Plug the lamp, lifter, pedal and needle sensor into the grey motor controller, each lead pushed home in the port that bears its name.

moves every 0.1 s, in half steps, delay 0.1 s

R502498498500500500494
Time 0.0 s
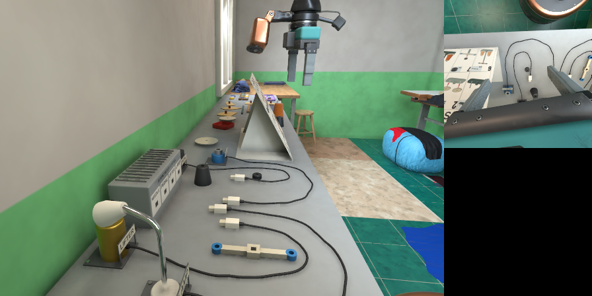C519 R550516426500600500507500400110

R495502487500500504500
R481512472501502510492
R464524449500502516500
R450538430500504520490
R439548418499504524500
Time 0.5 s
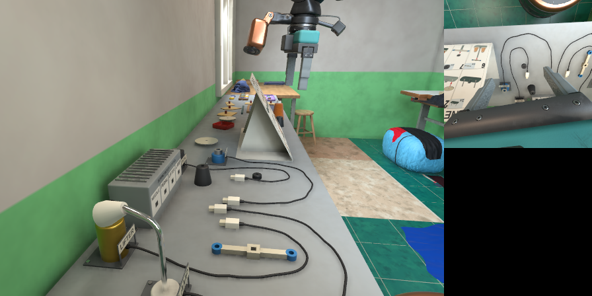C519 R547518422495600500506501400096

R436554414499504526490
R436556414501504528500
R436560414499504528490
R437564416498504530500
R439568418498504530490
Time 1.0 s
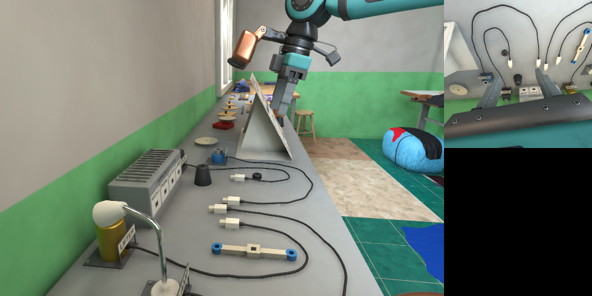C519 R531532402475597501503501400066

R441570423498506530500
R442572425500506530490
R444578427498504530500
R446580429498504530492
R451578434499504528500
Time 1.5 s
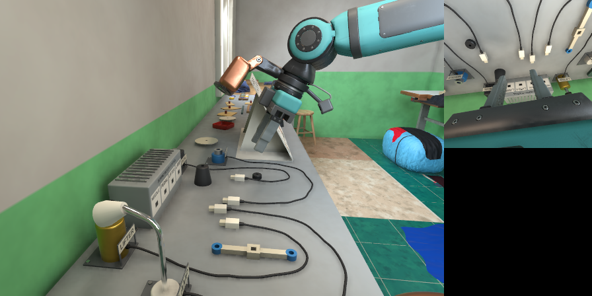C519 R519547387456590502499501400046

R456574443501504526494
R465560454499504522500
R474544467500502520500
R486524482498502516500
R495510491
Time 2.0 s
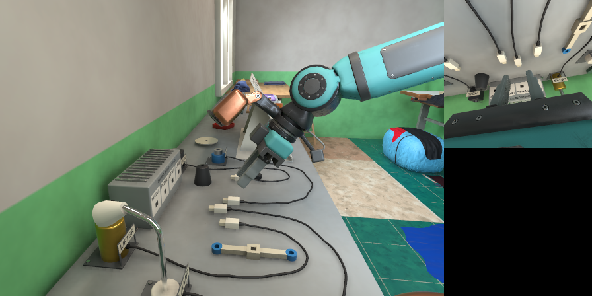C519 R509563375439579503496500400032

hold
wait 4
R504496500
hold
hold
R502496498
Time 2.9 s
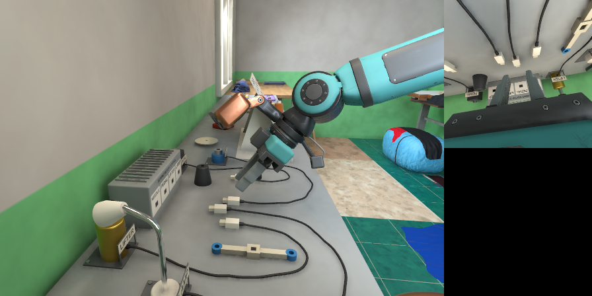C519 R509564374437578503495500400032

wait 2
R500500500
R492508501
R482520502502500500497
R469536504
R461546505
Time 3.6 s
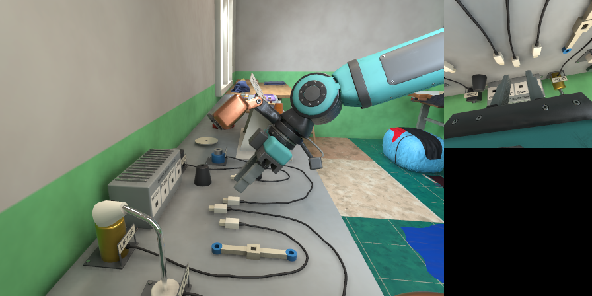C519 R507565374437578503495500400029

R461552504
R466550502500500500497
R478544501
R486534502
R494520501
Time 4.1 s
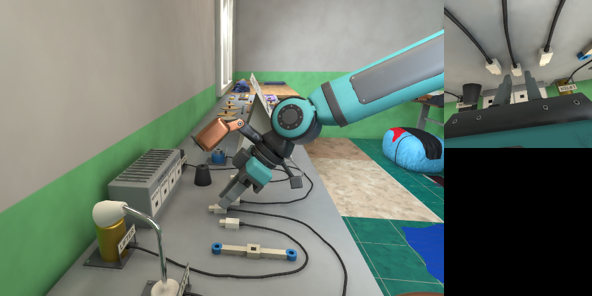C519 R499576375437578503495500400026

R496510500
hold
hold
hold
R502496500500502500474
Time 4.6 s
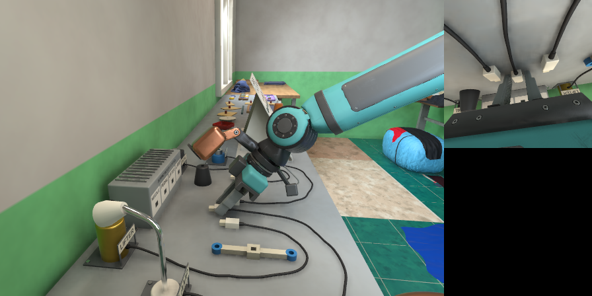C519 R498580375437578503495500400026

hold
hold
R502498498
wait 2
R502478500
R500456502
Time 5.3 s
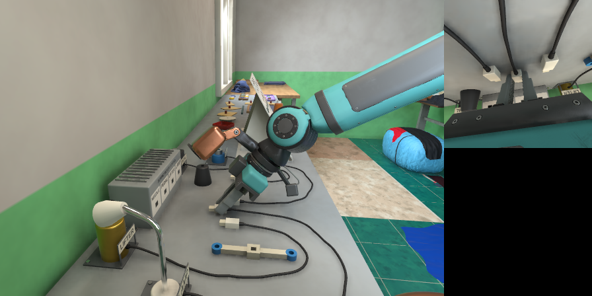C519 R498580375438578504494500400017

R500424504
R497404508
R492384513500502502500
R487376521500504502500
R478376536
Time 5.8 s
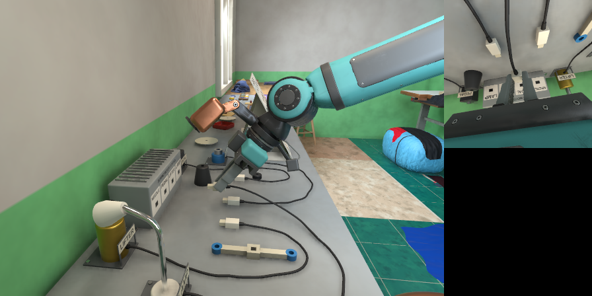C519 R497564377437578504494500400017

R468388551500504500500
R451426575500504500500
R441476590500506500500
R439534588
R449576573500504500500
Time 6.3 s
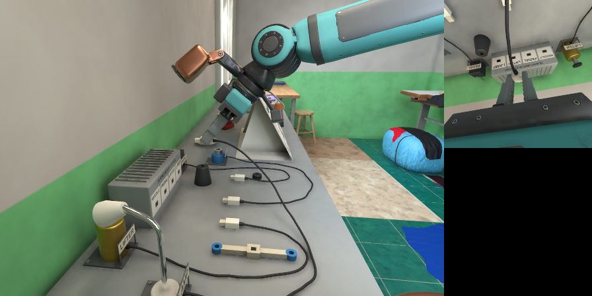C519 R489543389438578505491500400017

R464602550502504502500
R475608537502504502500
R483594528502504500500
R485572524
R490544519500502500500
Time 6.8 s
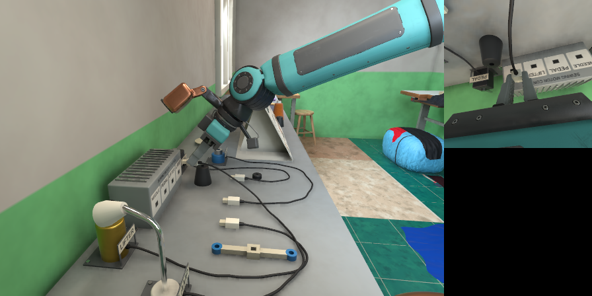C519 R480562401437577507488500401017

R495522511
hold
R500500500
hold
hold
R500496502
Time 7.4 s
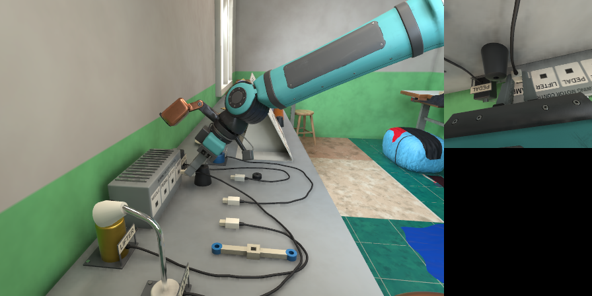C519 R478571405438578508487500401017

R500498504
R494498503
R490498501
R486496500
R484498500
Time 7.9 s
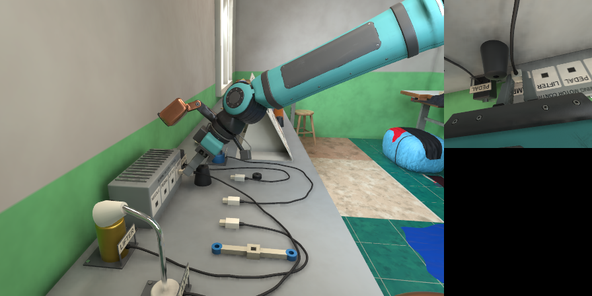C519 R476571405438578508487500401017

R482496502
R478496501
R478496501
R473496503
hold
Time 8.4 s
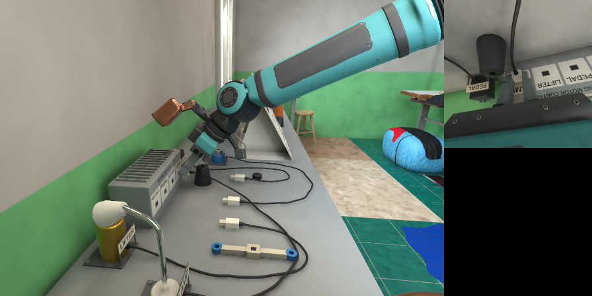C519 R473571406439579508487500401017

R482496502
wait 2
R492496501
R500496500
R502496498
R502496498
